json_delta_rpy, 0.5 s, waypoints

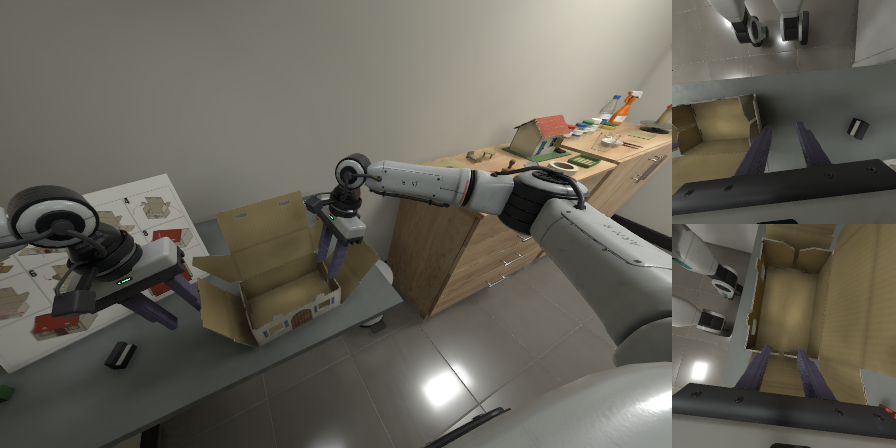R 510 -143 88, -3 26 -97, 99 15 1, 49. L 463 162 126, 2 -15 -99, -15 98 -15, 46. Base. Camera 149 -30 541, 72 -28 -64, -36 -93 0

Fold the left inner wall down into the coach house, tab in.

{"right": {"position": {"x": -0.9, "y": -0.8, "z": -5.1}, "rotation": {"roll": -0.2, "pitch": 0.4, "yaw": 0.0}, "grip": 0.39}, "left": {"position": {"x": 8.5, "y": -53.1, "z": 16.1}, "rotation": {"roll": 8.9, "pitch": 1.3, "yaw": 0.1}, "grip": 0.48}, "base": {"forward": -0.1, "left": 0.0, "turn_left": 0.0}}
